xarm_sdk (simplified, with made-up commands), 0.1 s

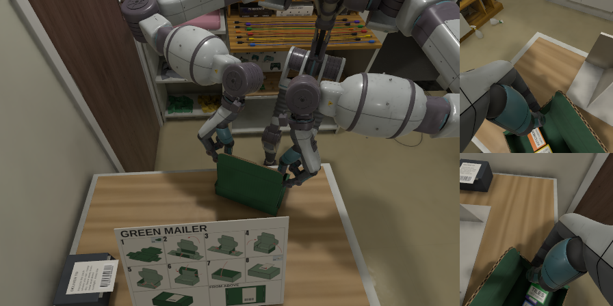R 669 -133 173, 27 41 -87, 21 -91 -36, 0, tips 25 45 153, 25 66 155, 9 56 78. L 663 55 173, 29 -39 -88, -17 -92 35, 0, tips 25 -49 153, 24 -70 155, 9 -56 79. Base. Camera 1091 73 818, -56 -24 -79, -40 91 1
right.set_servo_cartesian([668.6, -132.7, 172.8, -157.6, -19.3, 5.4])
right.set_gripper_position(0)
right.move_thumb(24.9, 45.2, 153.1)
right.move_index(24.9, 65.6, 154.6)
right.move_middle(9.0, 55.7, 78.3)
left.set_servo_cartesian([662.7, 55.4, 173.2, 158.1, -19.2, -2.9])
left.set_gripper_position(0)
left.move_thumb(24.8, -49.5, 152.8)
left.move_index(24.4, -69.7, 154.7)
left.move_middle(9.0, -55.8, 79.2)
base.move(0.0, 0.0, 0.0)

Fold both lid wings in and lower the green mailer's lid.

right.set_servo_cartesian([661.2, -130.2, 166.6, -158.6, -23.8, 10.3])
right.set_gripper_position(1)
right.move_thumb(25.1, 74.5, 141.0)
right.move_index(30.2, 38.0, 141.5)
right.move_middle(9.0, 55.7, 78.2)
left.set_servo_cartesian([654.9, 52.7, 167.6, 158.9, -23.7, -7.9])
left.move_thumb(25.2, -77.9, 140.1)
left.move_index(30.3, -40.8, 142.0)
left.move_middle(9.0, -55.9, 79.2)
base.move(0.1, -0.1, 0.0)
